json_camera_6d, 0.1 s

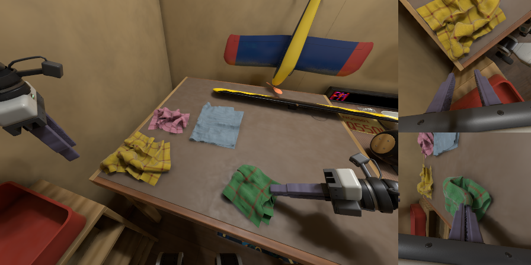R 231 173 399, -77 22 60, 54 72 44, 2. L -352 46 363, 0 71 71, 67 53 -53, 44. Base. Head 0 45. Camera 1231, 0 -71 -71
{"right": {"position": [0.231, 0.173, 0.399], "rotation": [0.337, -0.662, 0.669, 0.542, 0.718, 0.437], "gripper": 0.002}, "left": {"position": [-0.352, 0.046, 0.363], "rotation": [0.745, -0.473, 0.471, 0.667, 0.528, -0.525], "gripper": 0.044}, "base": [0.000, 0.000, 0.000], "head": [0.002, 0.786]}

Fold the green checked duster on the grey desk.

{"right": {"position": [0.231, 0.174, 0.399], "rotation": [0.339, -0.662, 0.669, 0.542, 0.718, 0.436], "gripper": 0.008}, "left": {"position": [-0.352, 0.046, 0.363], "rotation": [0.745, -0.473, 0.471, 0.667, 0.528, -0.525], "gripper": 0.044}, "base": [0.000, 0.000, 0.000], "head": [0.005, 0.785]}
